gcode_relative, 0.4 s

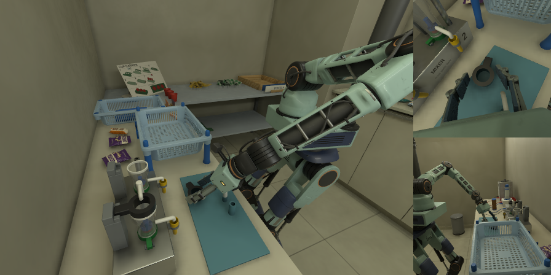R 459 192 41, 55 -37 -74, -55 -83 1, 75. Base. Camera 515 655 509, -15 -86 -49, -99 16 3

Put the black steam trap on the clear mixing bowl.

G91 G1 X-0.3 Y-0.5 Z-0.3 A0.0 B0.0 C0.0 S34.5
